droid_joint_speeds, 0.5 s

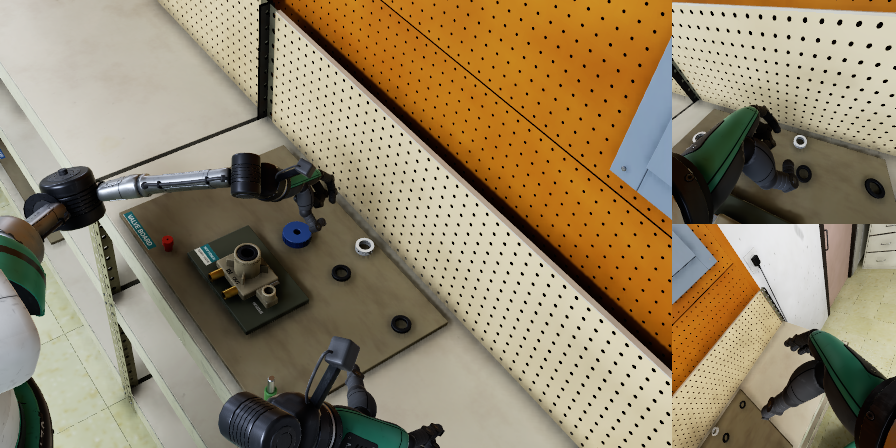R joints 105 47 -53 99 -109 92 -64, 550 -150 434, 44 70 -56, 70 -66 -28, 96, tips 15 -12 123, 21 106 124, 4 106 125, -13 107 122, -28 104 102. L joints 45 61 -25 100 37 -75 93, 610 404 144, 51 -29 -81, -49 -87 1, 29, tips 16 -16 107, 16 -78 107, 7 -43 74, -9 -40 66, -21 -39 59. Torso joints 284. Base. Camera 321 -584 1261, 20 64 -74, 98 -20 8

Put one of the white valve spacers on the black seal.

[0.00, 0.00, 0.00, -0.01, 0.00, 0.00, 0.00, 0.00, 0.000, 0.000, 0.000, 0.000, 0.000, 0.000, 0.000, 0.000, 0.000, 0.000, 0.000, 0.000, 0.000, 0.000, 0.000, 0.10, -0.16, -0.13, -0.07, -0.22, -0.18, 0.12, 0.69, 0.000, 0.000, 0.000, 0.000, 0.000, 0.000, 0.000, 0.000, 0.000, 0.000, 0.000, 0.000, 0.000, 0.000, 0.000, 0.000, 0.000, 0.000, 0.000]
